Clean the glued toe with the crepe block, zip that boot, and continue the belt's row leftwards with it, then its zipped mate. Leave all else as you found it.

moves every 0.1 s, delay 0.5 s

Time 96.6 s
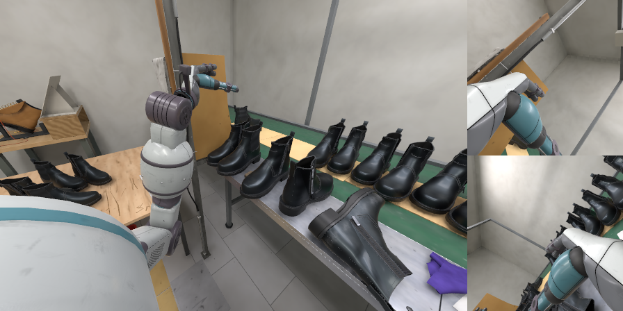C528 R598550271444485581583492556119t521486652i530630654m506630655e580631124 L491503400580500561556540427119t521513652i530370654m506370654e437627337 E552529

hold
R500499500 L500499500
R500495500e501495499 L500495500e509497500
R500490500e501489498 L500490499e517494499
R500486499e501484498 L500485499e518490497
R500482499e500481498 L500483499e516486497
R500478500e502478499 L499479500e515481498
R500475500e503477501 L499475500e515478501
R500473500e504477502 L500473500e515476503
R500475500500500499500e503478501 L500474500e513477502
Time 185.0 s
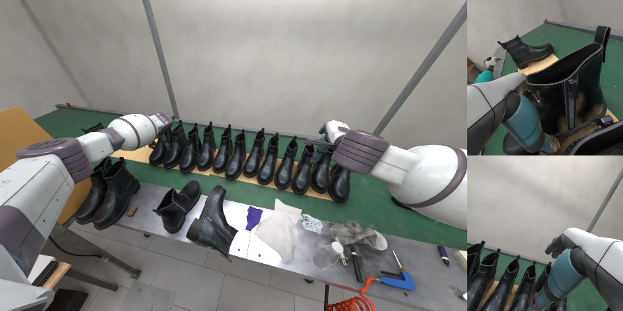C541 R583590366507588546546456577112t522492654i530624654m506625654e662566254 L383653447503599511597500476076t522491653i530395655m505395655e382570325 E508542

L525471462514500496500
L529478457516500495500
L529479460516500495500
L518488475510500496500
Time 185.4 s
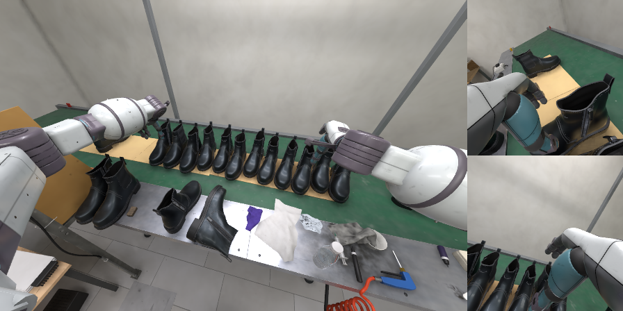C541 R583590366507588546546456577112t522492654i530624654m506625654e662566254 L383629442503599513597501476076t522490653i530394655m505394655e371560320 E508542

L508496492
hold
hold
hold
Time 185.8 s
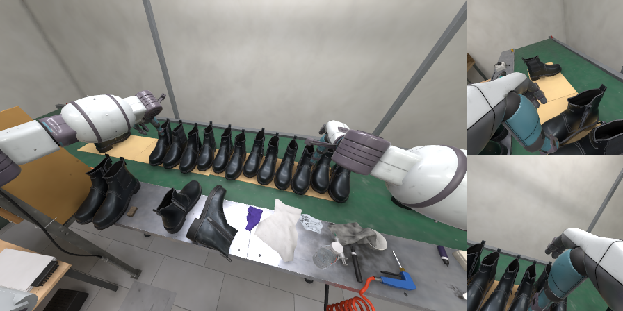C541 R583590367506588546546456577112t522492654i530624654m506625654e663566254 L393614429507594533597501475077t522491653i530393655m505393655e357556306 E508542

hold
L499499499
hold
hold
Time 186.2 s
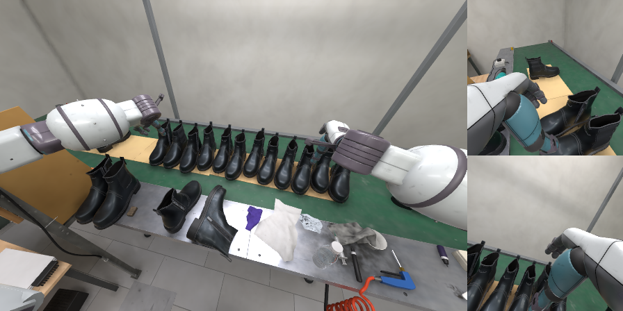C541 R583590367507588546546456577112t522492654i530624654m506625654e662566254 L398611423510590542597500475077t522491653i530393655m505393655e352556300 E508542

hold
hold
hold
hold
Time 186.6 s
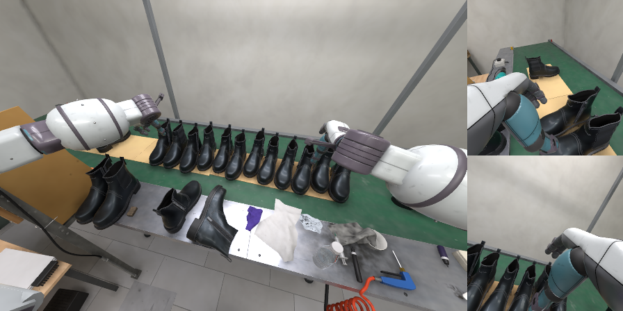C541 R583590367507588547546456577112t522492654i530624654m506625654e662566254 L397611423510591541597500475077t522491653i530393655m505393655e352556300 E508542

hold
hold
hold
hold
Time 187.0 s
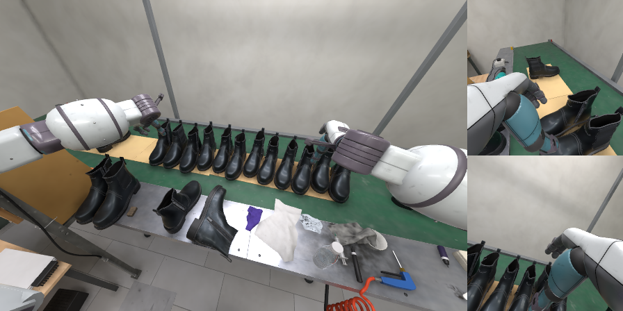C541 R583590367507588546546456577112t522492654i530624654m506625654e662566254 L397611423510591541597500475077t522491653i530393655m505393655e352556300 E508542

hold
hold
hold
hold
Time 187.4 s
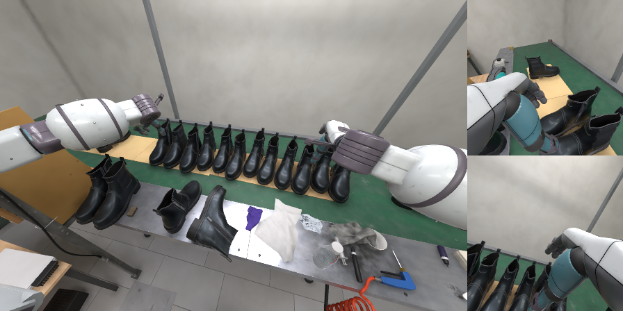C541 R583590367507588546546456577112t522492654i530624654m506625654e662566254 L397611423510591541597500475077t522491653i530393655m505393655e352556300 E508542

hold
hold
hold
hold
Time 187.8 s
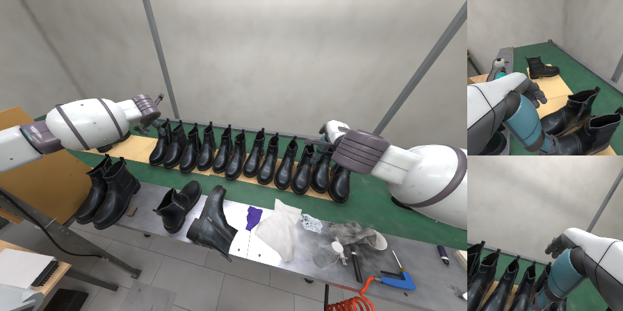C541 R583590367507588546546456577112t522492654i530624654m506625654e662566254 L397611423510591541597500475077t522491653i530393655m505393655e352556300 E508542

done
